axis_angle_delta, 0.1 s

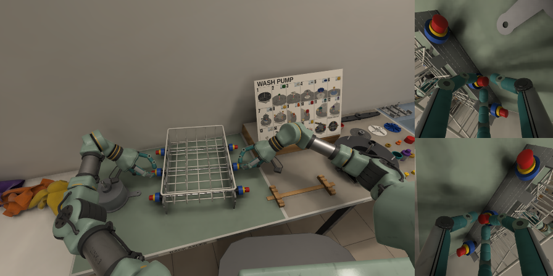R 554 7 913, -2 71 -70, -3 70 71, 21, tips 0 -22 147, 12 12 144, -12 11 143. L 547 396 914, 1 -63 -78, 0 78 -63, 29, tips 0 22 147, 19 -11 146, -19 -11 147. Base. Camera 42 176 1571, 72 -3 -69, -6 -100 -2

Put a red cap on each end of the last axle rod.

right position: 0.0 0.5 1.0; gripper: 2.4; thumb: 0.0 0.0 0.0; index: 0.4 -0.1 0.2; middle: -0.5 0.0 0.3
left position: -0.1 -0.7 0.9; gripper: 2.9; thumb: 0.0 0.0 0.0; index: 0.0 0.0 0.0; middle: 0.1 0.0 0.0
base: 0.0 0.0 0.0
